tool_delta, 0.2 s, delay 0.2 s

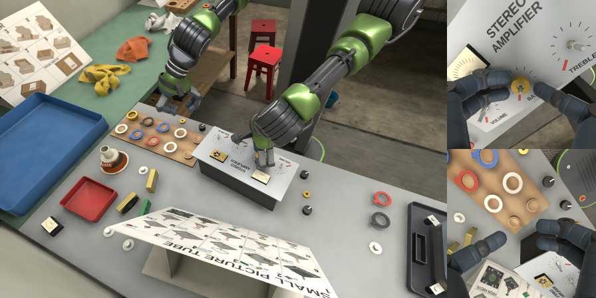R -152 538 534, 0 100 0, 89 0 45, 34, tips 0 -26 129, 12 25 131, -12 25 130. L 83 583 388, -1 100 -1, -20 0 98, 26, tips 0 23 130, 12 -21 131, -12 -21 131. Base. Camera 703, -3 81 58, 100 4 0

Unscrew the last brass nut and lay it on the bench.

R500500500500500500499t500500500i500500500m500500500 L500500499499499614501t500501500i500500500m500499500 B500500500
